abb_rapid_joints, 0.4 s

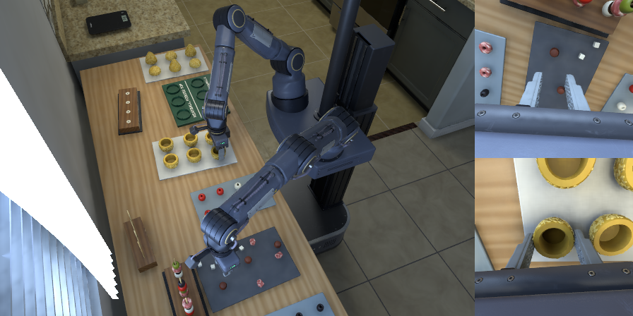R joints -18 50 15 97 -39 51 58, 440 5 40, 0 0 -100, 0 -100 0, 56. L joints 21 56 -11 22 -9 93 -17, 599 507 166, 0 0 -100, 19 -98 0, 33. Torso joints 536. Base. Camera 716 932 1191, -22 -59 -78, -93 36 0
T_ROB_R: MoveAbsJ [-18.0,49.9,15.0,97.0,-38.5,51.4,57.9], vmax, fine, tool0;
T_ROB_R: g_MoveTo 56.0;
T_ROB_L: MoveAbsJ [20.9,55.7,-11.3,22.1,-8.7,93.4,-16.7], vmax, fine, tool0;
T_ROB_L: g_MoveTo 33.1;
Set_torso [535.8];
Set_base [0.0,0.0,0.0];

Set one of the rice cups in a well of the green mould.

T_ROB_R: MoveAbsJ [-17.8,45.6,16.6,96.2,-35.9,56.2,55.5], vmax, fine, tool0;
T_ROB_R: g_MoveTo 54.5;
T_ROB_L: MoveAbsJ [20.9,55.6,-11.3,22.1,-8.7,93.4,-16.7], vmax, fine, tool0;
